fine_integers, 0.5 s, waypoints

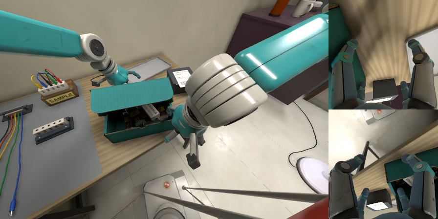R 282 -120 93, 29 0 -96, 88 40 26, 100, tips 0 -56 123, 56 0 123, 0 57 123, -57 0 123. L 545 12 54, 14 -35 -93, 73 67 -14, 126, tips 0 70 123, 70 0 123, 0 -70 123, -70 0 123. Base. Head -17 53. Camera 147 -22 397, 57 -18 -80, -30 -95 0
28240,-12050,9332,15836,24148,2262,9963,0,-5647,12312,5642,0,12334,0,5656,12328,-5666,0,12323,54468,1152,5439,11134,26192,-3944,12610,0,7006,12319,7046,0,12278,0,-6994,12335,-6967,0,12309,0,0,0,-3014,9289

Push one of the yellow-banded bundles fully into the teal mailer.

30218,-12448,6822,15751,24622,1694,9978,0,-5607,12334,5609,0,12333,0,5617,12325,-5626,0,12312,54467,1151,5439,11134,26191,-3945,12610,0,6997,12323,7066,0,12272,0,-6984,12342,-7001,0,12337,-3,3,0,-3014,9280
